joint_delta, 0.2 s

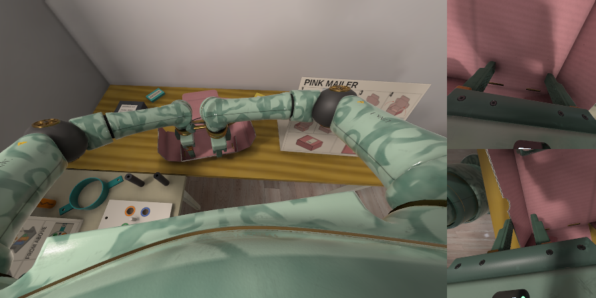R joints 72 17 -94 95 98 -99 19, 395 -28 854, -4 0 -100, 100 4 -4, 35. L joints 70 19 -97 78 93 -84 0, 467 84 795, 0 0 -100, -100 -3 0, 94. Torso joints 361. Base. Head -8 62. Camera 115 -10 1379, 47 -7 -88, -14 -99 0

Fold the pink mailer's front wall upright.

R486497492496452515502465 L508504501509500496506502 T498 B500500500
